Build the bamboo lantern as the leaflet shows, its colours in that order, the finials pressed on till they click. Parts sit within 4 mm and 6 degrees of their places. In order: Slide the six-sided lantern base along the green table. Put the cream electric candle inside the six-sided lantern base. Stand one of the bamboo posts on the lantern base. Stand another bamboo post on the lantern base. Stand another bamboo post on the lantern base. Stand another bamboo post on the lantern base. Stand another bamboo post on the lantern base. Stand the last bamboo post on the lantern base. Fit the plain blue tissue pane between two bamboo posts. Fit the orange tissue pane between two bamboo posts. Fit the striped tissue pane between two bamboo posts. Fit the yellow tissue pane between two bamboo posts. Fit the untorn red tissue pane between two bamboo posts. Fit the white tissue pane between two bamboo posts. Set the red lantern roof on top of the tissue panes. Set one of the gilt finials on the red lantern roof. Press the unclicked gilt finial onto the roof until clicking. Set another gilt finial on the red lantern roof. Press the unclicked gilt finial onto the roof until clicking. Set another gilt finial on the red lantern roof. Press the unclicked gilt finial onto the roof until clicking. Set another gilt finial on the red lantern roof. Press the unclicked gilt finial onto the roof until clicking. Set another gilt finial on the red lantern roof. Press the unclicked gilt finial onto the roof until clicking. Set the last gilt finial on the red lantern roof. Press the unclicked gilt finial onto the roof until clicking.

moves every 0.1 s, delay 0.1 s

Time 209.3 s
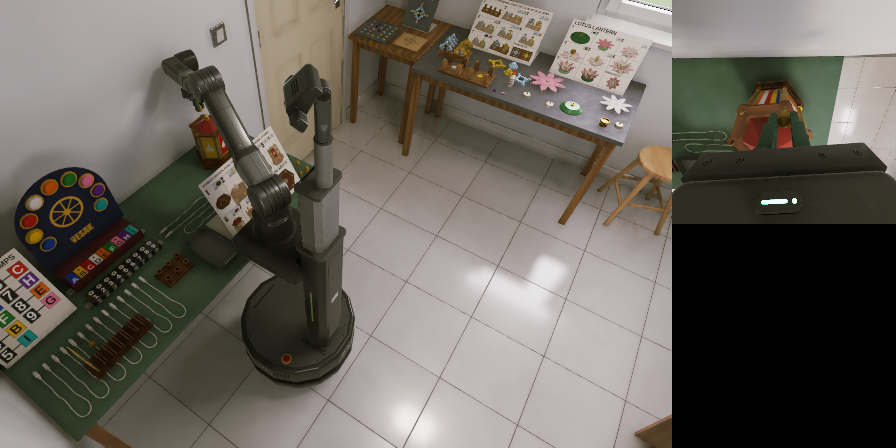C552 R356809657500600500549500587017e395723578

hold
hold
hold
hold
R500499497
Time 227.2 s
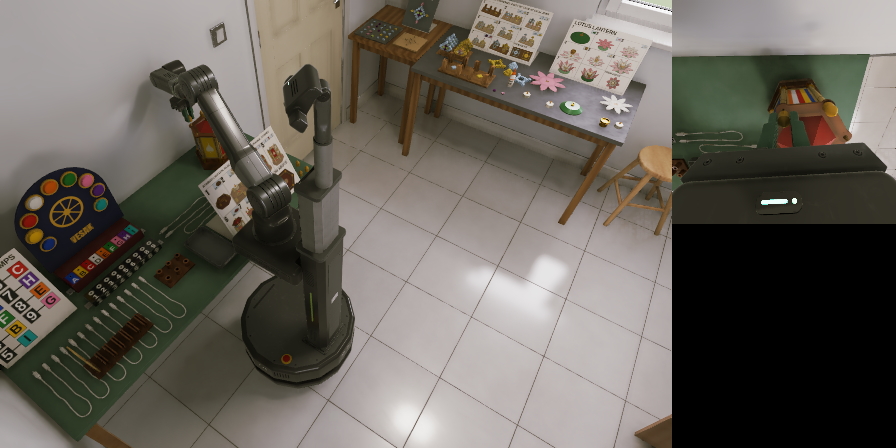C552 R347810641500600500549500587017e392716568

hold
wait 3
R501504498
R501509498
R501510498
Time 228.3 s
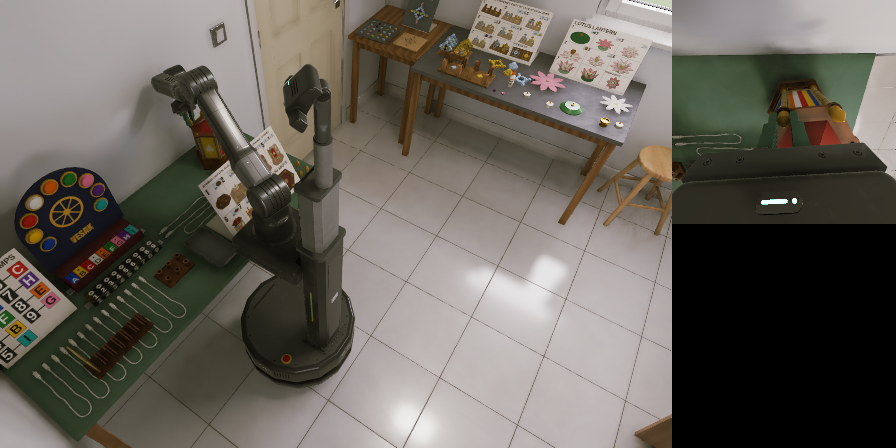C552 R347815641500600500549500587017e391717569

hold
R501499499500500500510
R501499499500500500509
hold
R500499499
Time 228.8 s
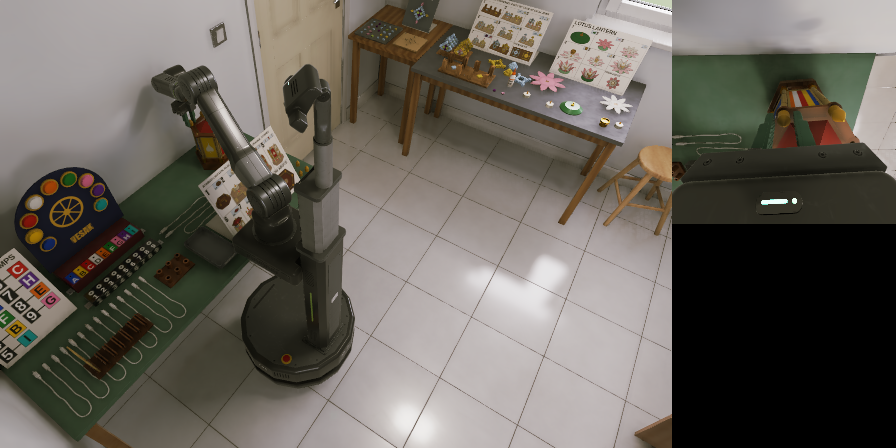C552 R347815641500600500549500587027e391717569

R500492499
R500480499
R501478499
R501488498
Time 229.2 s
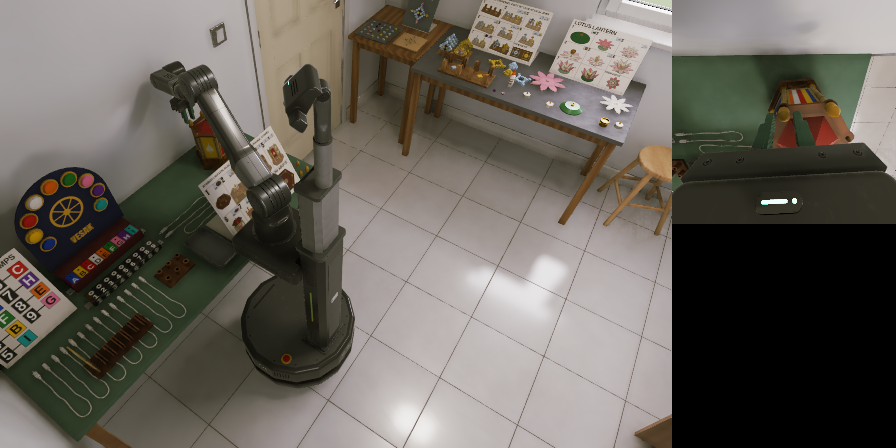C552 R347810641500600500549500587026e392716568

hold
hold
R500499499501500500474
hold
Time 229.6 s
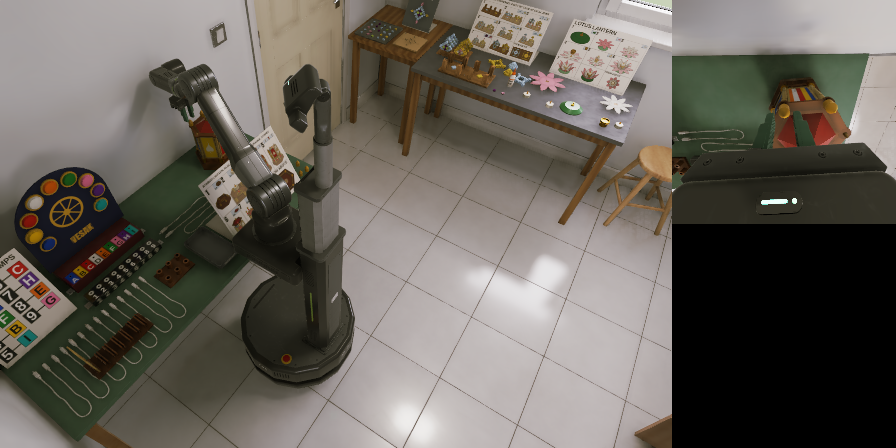C552 R347809641500600500549500587026e392715568

hold
hold
hold
hold
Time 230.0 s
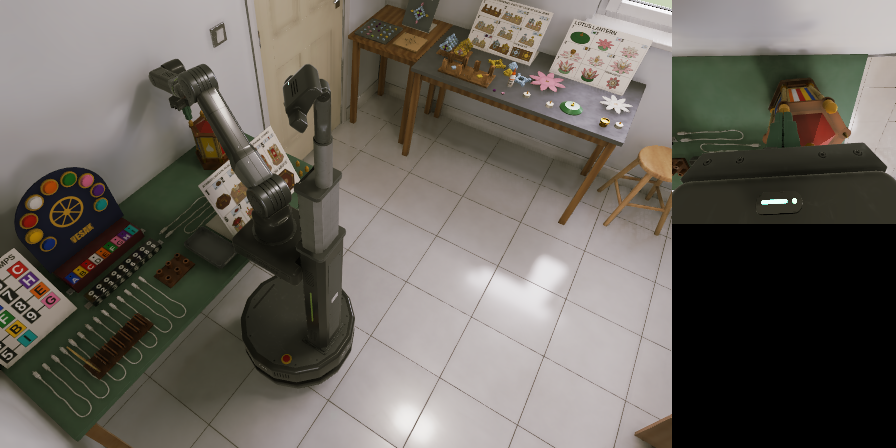C552 R347809641500600501549499587000e392715567

R501500499
R501501499
R501502499
R500503499
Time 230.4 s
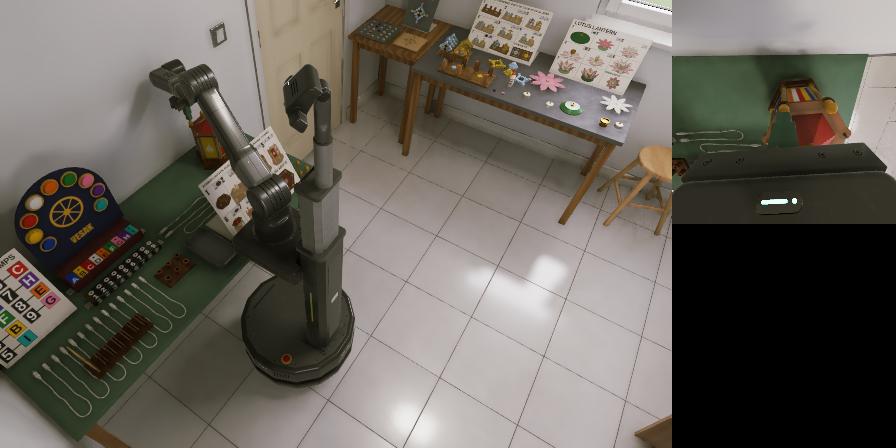C552 R347809641500600501549499587000e392715567

R500502499
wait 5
R501504499
R501506499
R501507499
R500509498499500500500
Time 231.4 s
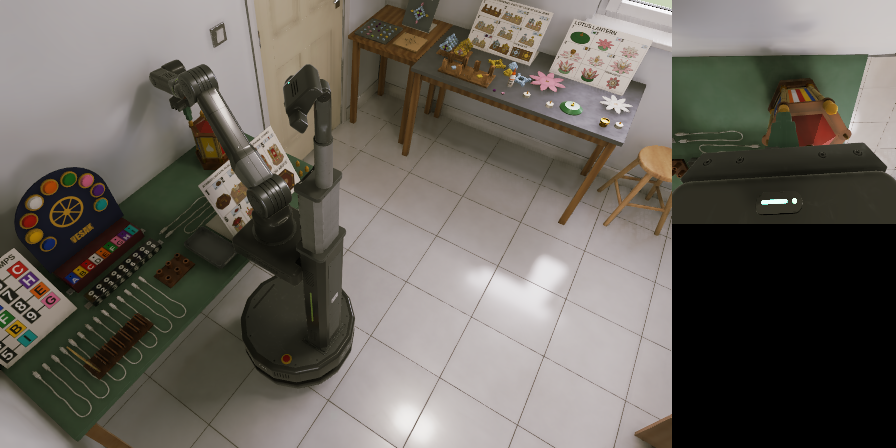C552 R347810641500600501549499587000e392715568

hold
hold
R501508499
hold
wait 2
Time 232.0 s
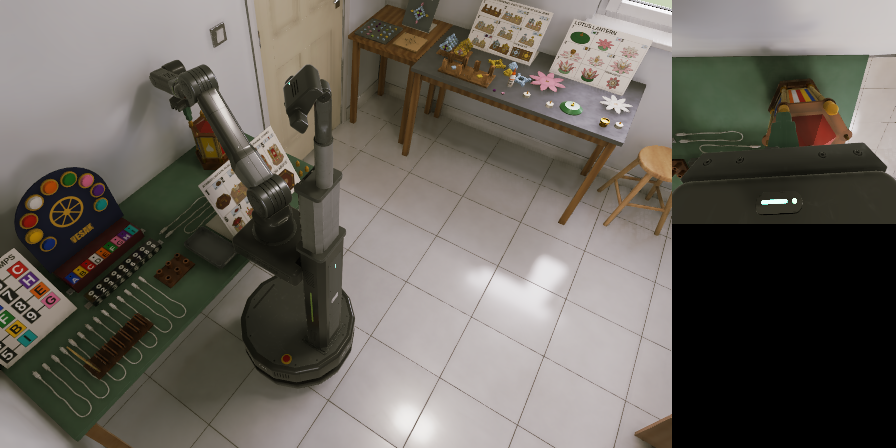C552 R347810641500600501549500587000e392715568

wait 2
R501499498
R503489498500500500533
R513475496
R526466492500499500500
R543474488
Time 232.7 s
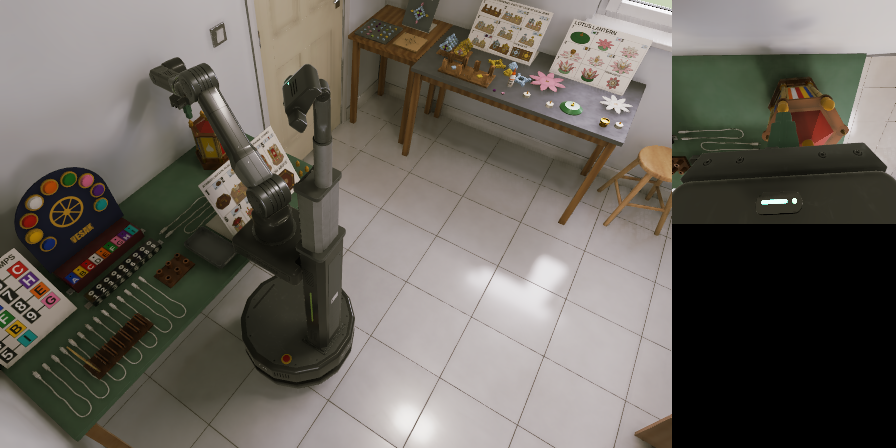C552 R349805641500600500549500587008e394712566

R555486486500498500500
R561491485
R561492484500499499500
R561492484500498499500
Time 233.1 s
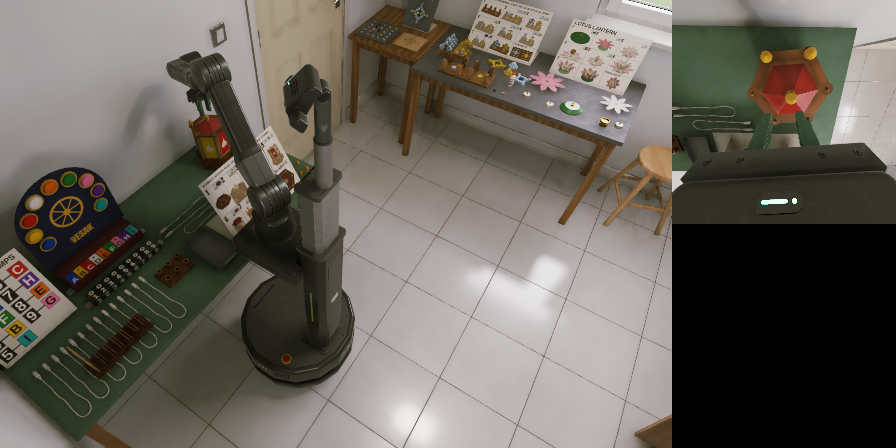C552 R371797635499600501547500588033e409699559

R561492485
R562492484500499500500
R561492484500499500500
R561492484500498499500
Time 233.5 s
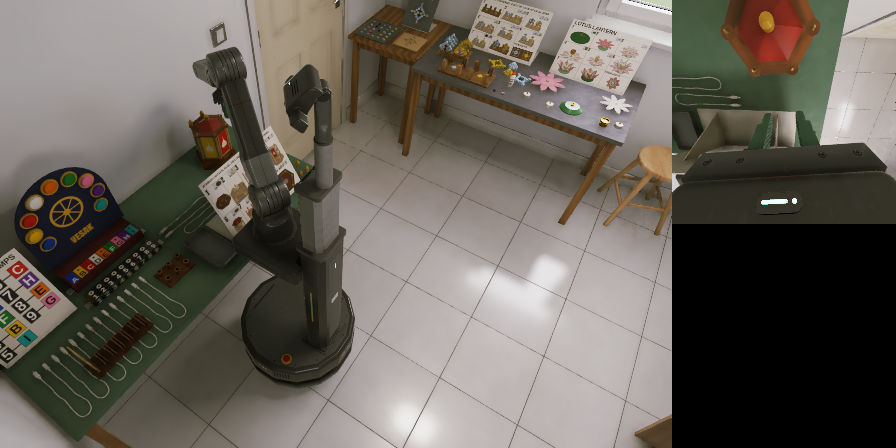C552 R399794629499600501545500589033e423689551

R561492485
R561492485499499499500
R561492485499499499500
R561492485500498499500
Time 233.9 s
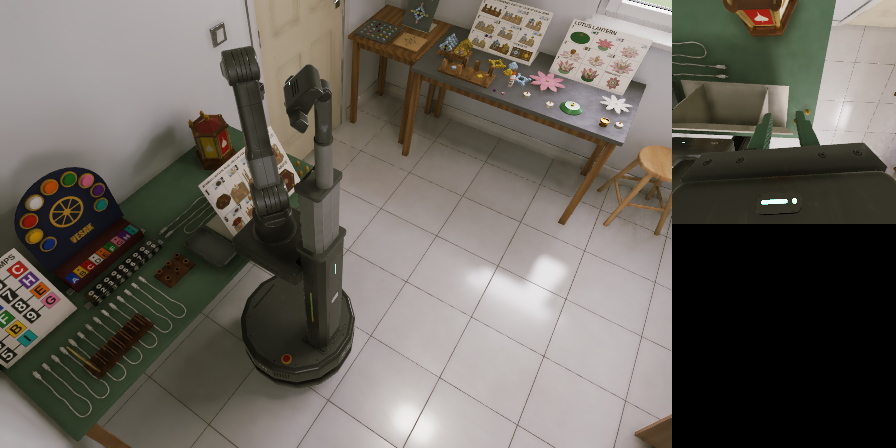C552 R429790622499600500543500590033e438683542

R561492484
R561495484500499499500
R560500485500498499500
R557513487500498499500
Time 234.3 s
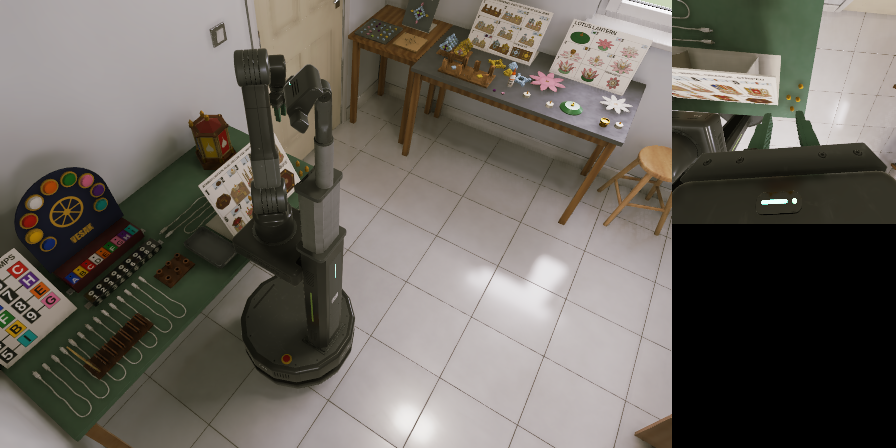C552 R453788616499600500541500591033e445681537

R551527488500498499500
R539542491500498499500
R526553494500498499500
R513560497
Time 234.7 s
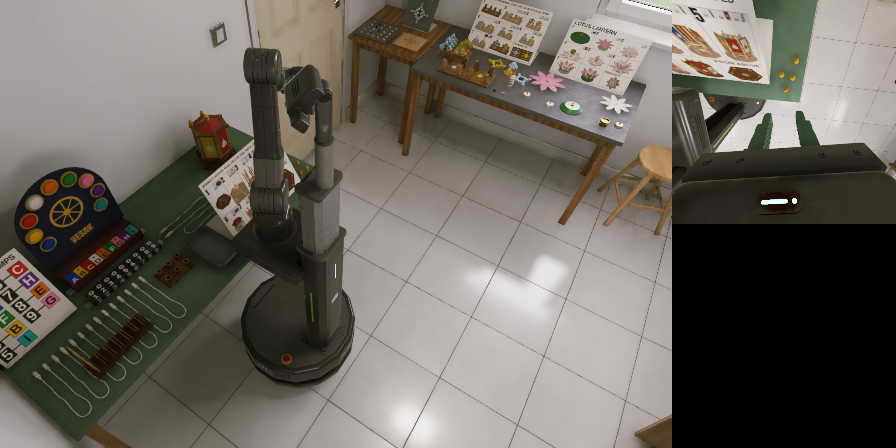C552 R475799611499600500538500592033e452683542

R504563499500499499500
R500563500500498499500
R499562500500498500500
R499562500
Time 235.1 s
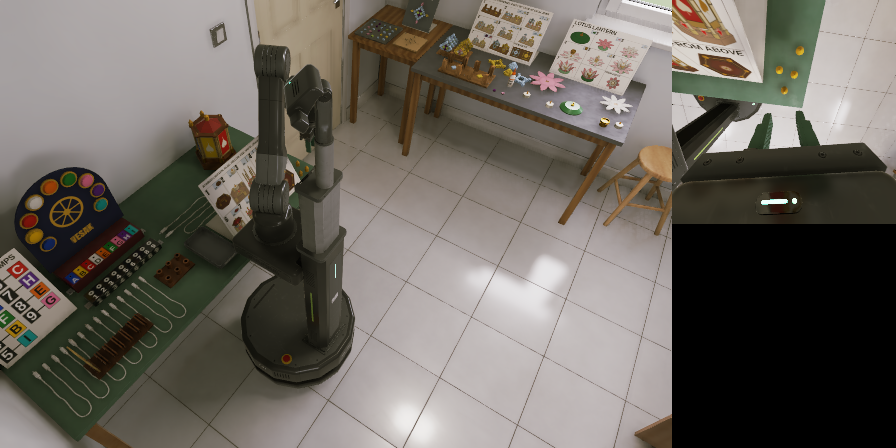C552 R479830610500600500535501594033e457696568

R499559499501499500500
R499547499
R500533499501499499500
R500517499
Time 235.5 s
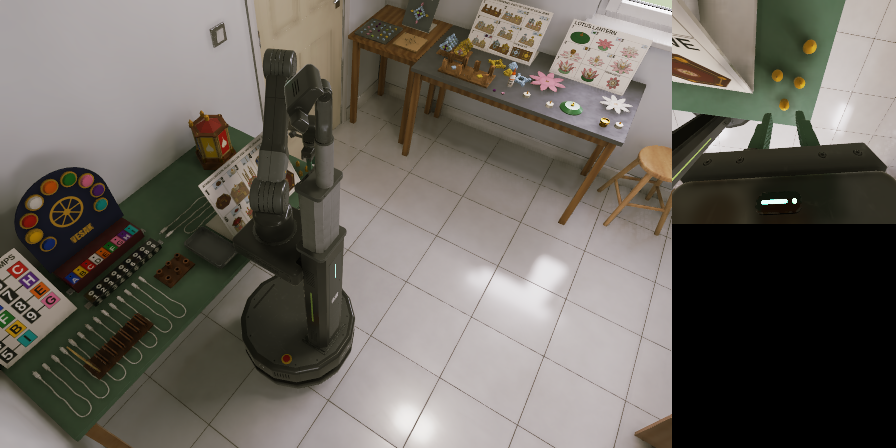C552 R479852610499600500534500594033e459707582

R499505499500500500500
hold
R500499499
hold
hold
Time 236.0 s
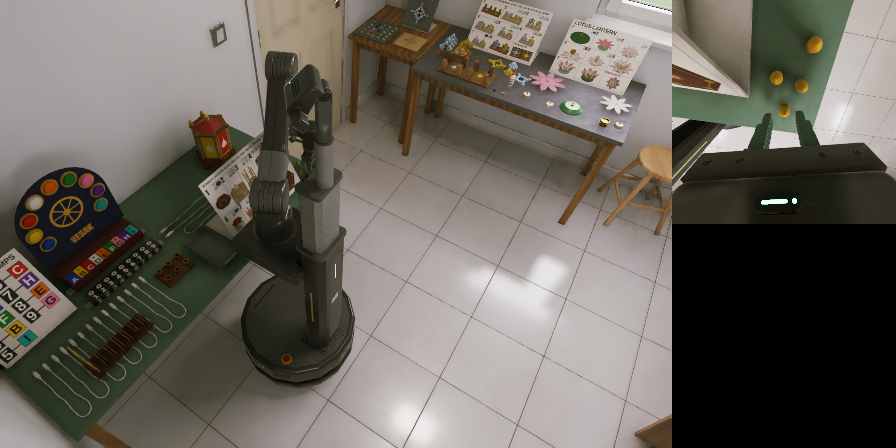C552 R479857610500600500534500594033e459711585

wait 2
R500507499
R500516500
R501519500
R501517499
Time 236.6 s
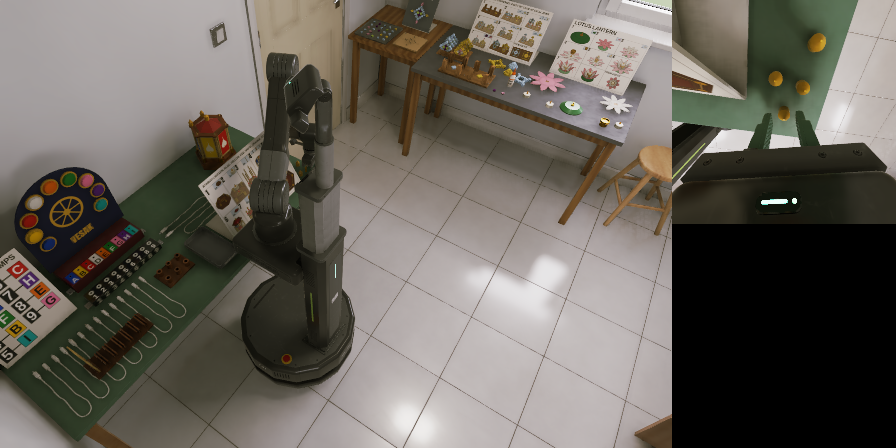C552 R479861610500600500534500594033e459714587

R500510499
hold
hold
R500499499500500500467
hold
